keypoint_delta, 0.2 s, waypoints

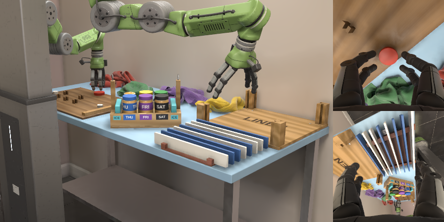R 210 310 1347, -16 94 31, -89 0 -46, 126, tips 18 -74 147, 18 74 147, -18 74 147, -18 -74 147. L -347 477 2155, 0 100 0, 2 0 100, 56, tips 18 36 146, 18 -36 147, -18 -36 147, -18 36 146. Base. Camera 532, 0 27 96, 100 0 0

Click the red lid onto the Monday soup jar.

R500500500i500500500m500500500r500500500 L502507500499500505499500496t500501500i500500500m500500500r500499500 B500500500
